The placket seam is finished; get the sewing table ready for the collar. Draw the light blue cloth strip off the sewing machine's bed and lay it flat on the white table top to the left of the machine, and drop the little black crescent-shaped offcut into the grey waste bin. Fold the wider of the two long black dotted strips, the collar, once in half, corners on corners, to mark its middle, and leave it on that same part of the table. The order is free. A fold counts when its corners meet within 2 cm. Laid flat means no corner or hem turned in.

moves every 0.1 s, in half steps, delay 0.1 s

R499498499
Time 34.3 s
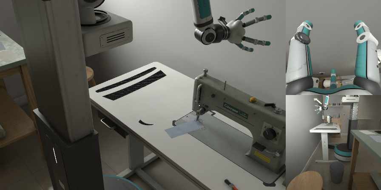C533 R625618556593507535535467412158t500410647i585472647m553573647r447573647l415472647e532518521

Ri502499499l498499499
Ri510497495l490497495
Ri519494489l481494489
Ri518494489l482494489
Ri516495489l484495489
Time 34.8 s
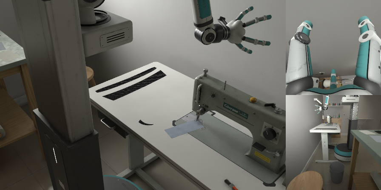C533 R625618556593507535535467412158t500410647i598468640m553573647r447573647l402468640e532518521

Ri512496491l488496491
hold
hold
R496500499
R487506505494498503500t500504500m498497500r502497500
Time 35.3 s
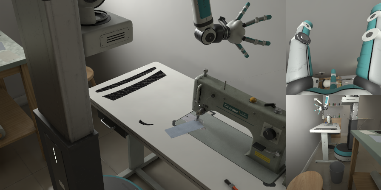C533 R625618555593507535535467412158t500410647i613463629m553573647r447573647l387463629e532518521

R475516512490496507500t500507500m496494500r504494500
R455528524482492513500t500510500m494492500r506492500
R437542534472486518500t500510500m494492500r506492500
R426552543468482519500t500509500m494492500r506492500
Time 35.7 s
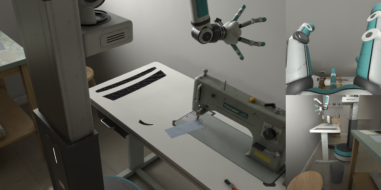C533 R620622559592516537540462417149t500417647i613463629m549567647r451567647l387463629e531516523

R421558546467480521500t500507500m494491500r506491500
R418560546465478519500t500505500m494491500r506491500
R418560546467476518500t500505500m494491500r506491500
R418560546467474518500t500506500m493491500r507491500
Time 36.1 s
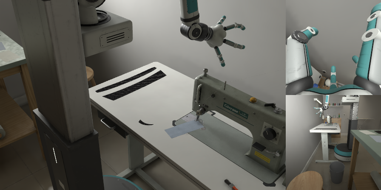C533 R603636569582539543558450435125t500428647i613463629m541556647r459556647l387463629e526513529

R418560546465472517500t500507500m493491500r507491500
R419560548468470514500t500508500m493491500r507491500
R419560548468470514500t500508500m493491500r507491500
R419560548469468512500t500508500m493491500r507491500
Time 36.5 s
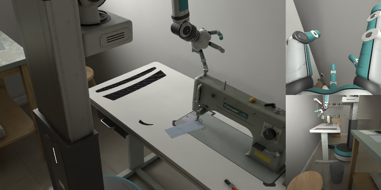C533 R584650580566559546575445463103t500435647i613463629m533546647r467546647l387463629e522514537

R419558548471466511500t500508500m493491500r507491500
R419560545469464509500t500508500m493490500r507490500
R421560546472464509500t500510500m493490500r507490500
R419560548472462509500t500511500m493490500r507490500
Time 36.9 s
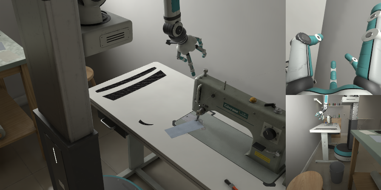C533 R566665591549575544584446497078t500445647i613463629m525535647r475535647l387463629e517519547

R419560548473462508500t500511500m497495500r503495500
R421562546475460506500t500511499m497495499r503495499
R422560545476460505500t500511499
R426556543477462504500t500503499m499499499r501499499
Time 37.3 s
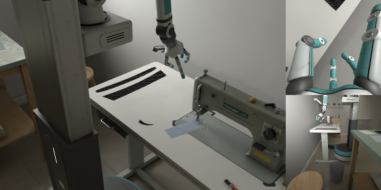C533 R548679602532586539583454533056t500459647i613463629m520527647r480527647l387463629e511527557

R433548539482466505500t500506498i499501501m495494498r505494498l501500501
R450534527487476505500t500501500i500500499m499500500r501500500l500500499
R469522515493484502500t500503501i500500499
R486510506497492500500t500502501r498502501l499500499
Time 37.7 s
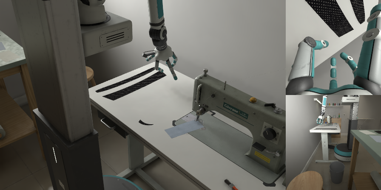C533 R533690611521592533572463558044t500466645i612464630m517523646r484523646l388463630e504535565

Rm501500500r499500500
Rt500507497i500500501m496494498r504494498l499500499
Rt500501500i501500500m501500500r500501500l497499497
Rt500503499i500500501m499499499r501499499l498499498
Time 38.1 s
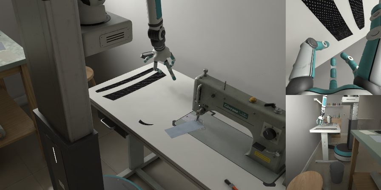C533 R531692612520593532570464561043t500469646i613463629m517524646r483523646l390464632e503536566

Rt500498501m502503501r498503501l496499496
R500496497t500499501
Rl497499497
R500496497l496499497
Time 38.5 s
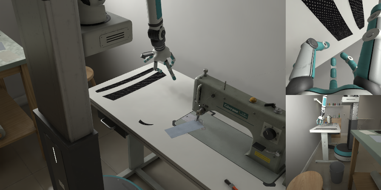C533 R531692612520593532570464561044t500469646i612464630m518524646r483524646l390464631e503536566

hold
Rl498499498
hold
R500498497499500501500
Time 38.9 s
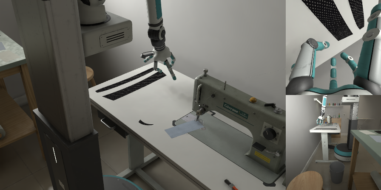C533 R531692612520593532570464561045t500469646i612464630m518524646r482525646l386463628e503536566

R499500501497500503500
R497504509496500504500
R495510514492500506500
R492514520487500507500
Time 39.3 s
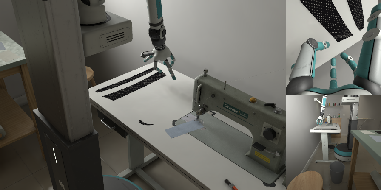C533 R531693614517594529571468562045t500469646i612464630m518524646r482525646l387463629e503537567

R489518526483500509500
R490518531482498510500
R488518530482500510500
R488518530482500510500
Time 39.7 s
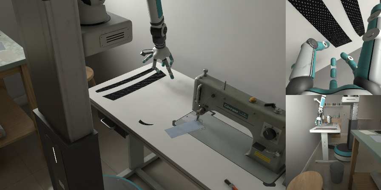C533 R529697620510598517573481566045t500469646i612464630m518525646r482525646l387463629e501543569

R488520530483500509500
R491522527486500509500
R492526520489500506500
R493528513492500503500
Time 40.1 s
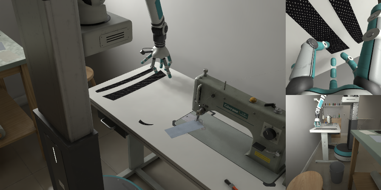C533 R526702626503600505574495567045t500469646i612464630m518525646r482525646l387463629e498554572

R497530506
R500526500
R501518496
R500510497
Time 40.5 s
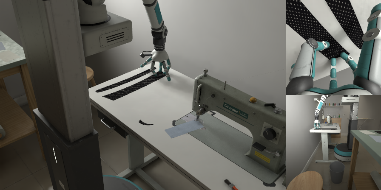C533 R526709628502600501574497567044t500470646i612464630m518525646r482525646l387463629e497563572

hold
hold
Rt500497502
hold
Rt500500502m499498501r501498501
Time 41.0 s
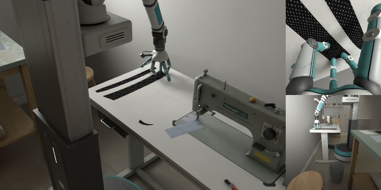C533 R526709628502600501574498567043t500471645i612464630m518525646r482525646l387463629e497564572

Rt500502501m498497500r502497500
Rt500503501m497496500r503496500
R500508494t500503501m497496500r503496500
Rt500502501m497496500r503496500
Rt500502501m498497500
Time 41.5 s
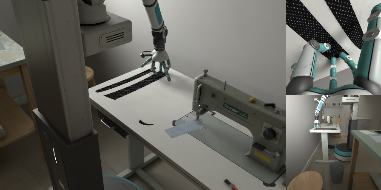C533 R526709628502600502574497567034t500476645i612464630m515521646r485521646l387463629e497565572

Rt500502501m497497500r503497500
Rt500502502m498497501r502497501
Rt500501502m498497501r502497501
Rt500502502m498497501r502497501
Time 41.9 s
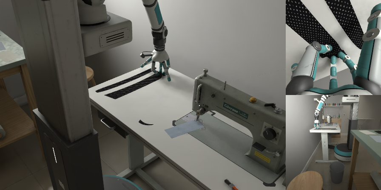C533 R526709628502600502574497567023t500482645i612464630m512517646r488517646l387463629e497564572

Rt500503501m497496500r503496500
Rt500503501m497496500r503496500
Rt500503501m497496500r503496500
Rt500502501m498497500
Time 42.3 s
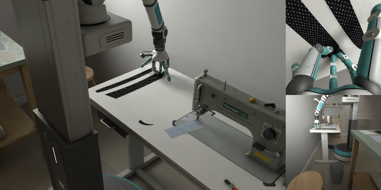C533 R526709628502600502574497567012t500487645i612464630m509512646r492512646l387463629e497564572

Rt500503501m497497500r503497500
Rt500503501m497497500r503497500
Rt500503501m497497500r504497500
Rt500504501m499501500r501501500
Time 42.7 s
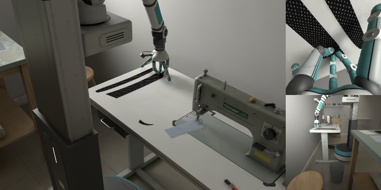C533 R526709628503600502574497567005t500491646i612464630m508509647r492508647l387463629e497564572

Rt500506497m495495497r505495497l501500501
Rt500516489i497501502m489486490r511487490l503501503
Rt500524480i494502505m483478482r517478482l506502506
Rt500527479i494502505m482478481r518478481l507503506
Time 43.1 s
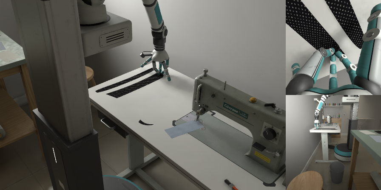C533 R526709628503600502574497567003t500493647i612464630m508508647r492508647l388463630e497564572

R497500492i494502505l507503506
R495486490i494502505l506502505
R493464490501502501500i494502504l506502505
R488442486503504500500i494502504m483479481l506502504
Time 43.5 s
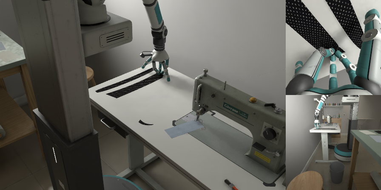C533 R526708627503600502574497567002t500493646i604466636m507507647r493508647l395466636e497562572

R481432479504504498500i494502504l503501502
R474434473504504498500i493502504l501500501
R466436466503504500500i493502504l503501502
R459440462503504500500i494502503
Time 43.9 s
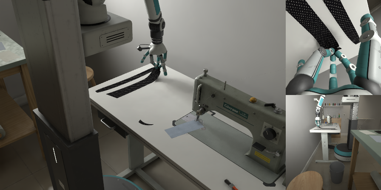C533 R521695624503600505576494565002t500494646i597469641m507507647r493508647l400468640e496545572

R452452455503502500500i494502503l502500501
R443470444l501500500
R437488438501500501500l501500500
R434506438500500503500l502501501
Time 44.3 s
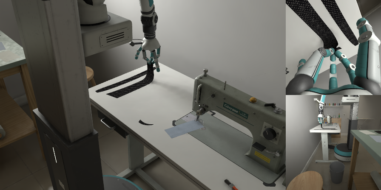C533 R511685614504600507577493564002t500494646i590471645m507507647r493508647l403468642e491529570

R436520440l504501502
R436528440497498503500
R449526449l504501502
R469518468
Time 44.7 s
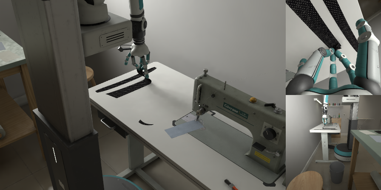C533 R496688601502600506577494564002t500494646i589471645m507507647r493508647l407469643e486527572

R484510482l503501501
R485508483
R484508485500498500500l502501501
R484510485
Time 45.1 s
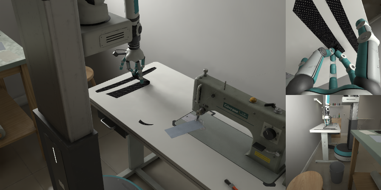C533 R491692596502600506576495564002t500494646i589471645m507507647r493508647l410471645e484529573

R487510485
R487508485
R478514477499498501500
R462526462499496501500
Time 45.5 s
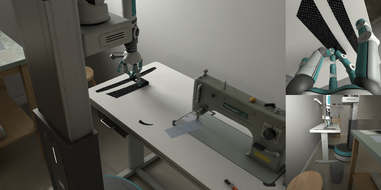C533 R488694593502600506576495565002t500494646i589471645m507507647r493508647l411471645e482531574

R456530459
R465524467500498500500
R480514478
R491504489
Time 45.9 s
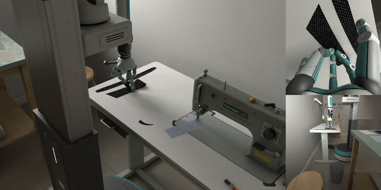C533 R479700586502600505574495567002t500494646i589471645m507507647r493508647l411471645e477536577

hold
hold
R491504497
R484510496
